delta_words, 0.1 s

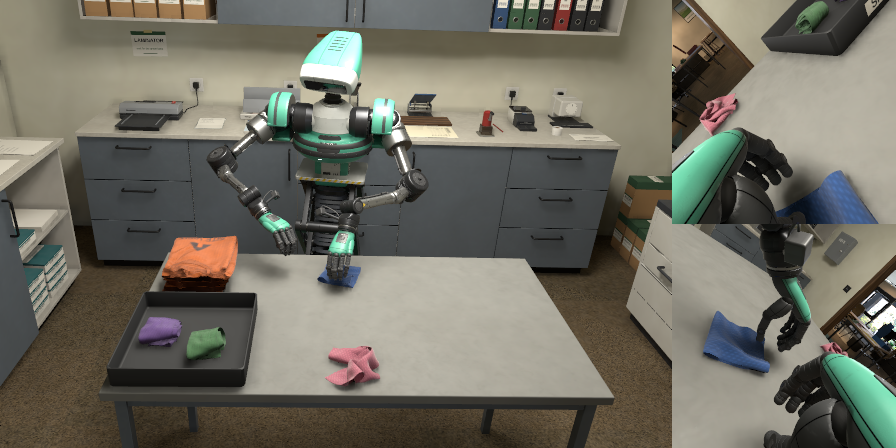R -137 934 1705, 22 96 -18, 76 -29 -59, 26, tips 15 26 125, 21 68 125, 4 68 125, -13 68 122, -28 70 110. L 27 965 1618, -3 100 -7, 29 8 95, 36, tips 15 -21 124, 21 -72 125, 4 -73 125, -13 -73 122, -27 -75 109. Base. Camera 1012, 1 44 90, 100 -3 0

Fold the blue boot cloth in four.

R right 0 open 1t500500500i500500500m500501500r500501500l500500500 L right 1 up 11 away 3 tipaway 2 tipright 1 open 1t500500500i500500500m500500500r500501500l500500500
